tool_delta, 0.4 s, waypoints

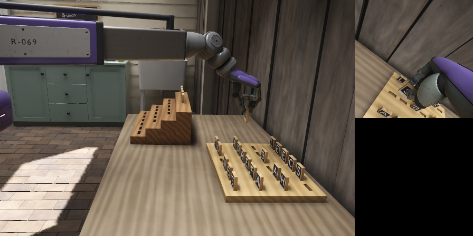R 225 226 887, 11 99 0, 99 -11 4, 4, tips 15 38 122, 21 58 121, 3 56 123, -9 31 78, -18 32 70. Base. Camera 382, 1 29 96, 100 -3 0

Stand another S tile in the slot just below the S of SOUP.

R632412451490495498496t499507497i500497499m501495498r500500499l500500501 B500500500
